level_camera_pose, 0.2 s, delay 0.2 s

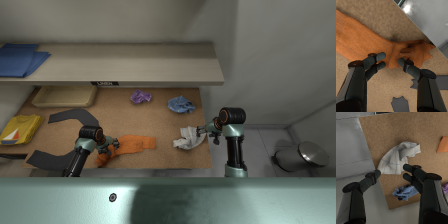R 202 646 260, -17 98 9, -98 -18 9, 49, tips 0 -34 146, 12 32 146, -12 32 146. L -336 757 214, 0 100 0, -81 0 -59, 26, tips 0 22 145, 12 -21 146, -12 -22 146. Base. Head 0 58. Camera 1618, 0 85 53, 100 0 0
R550661315483598509402482509049t500500500i500500500m500500500 L416689303500600500419500441026t500500500i500500500m500500500 B500500500 E500500

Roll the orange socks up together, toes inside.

R550662315483598509402482509049m500501500 L431691308500600500406500466027t500501501i500500501
